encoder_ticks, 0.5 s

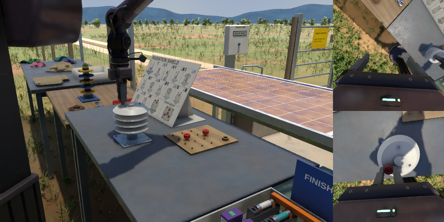R joints 103 24 -129 118 -55 -5 -141, 360 -100 164, 0 0 -100, -66 -75 0, 25. L joints -26 136 32 105 -75 38 133, 461 318 443, 0 0 -100, 0 -100 0, 110. Torso joints 914. Base. Camera -511 -593 440, 89 32 -32, 34 -94 0
3215,2325,582,3388,1424,1996,445,25,1756,3593,2410,3241,1194,2479,3561,110,914,0,0,2048

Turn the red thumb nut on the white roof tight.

3138,2374,670,3379,1341,1958,1053,0,1757,3592,2410,3243,1193,2479,3562,110,914,0,0,2048
